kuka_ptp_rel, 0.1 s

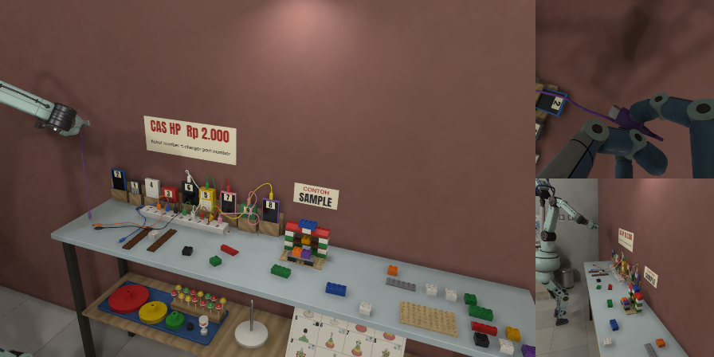R joints 58 10 106 78 80 -92, 436 -255 406, 81 45 -37, 51 -23 83, 24, tips 0 27 100, 15 5 131, -15 8 131. Torso joints 282. Base. Camera -873 -1182 829, 91 12 -39, 14 -99 4

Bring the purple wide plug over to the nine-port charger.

PTP_REL {A1 -0.30, A2 0.67, A3 0.55, A4 0.36, A5 -0.51, A6 -1.16}
GRIP(9.4)
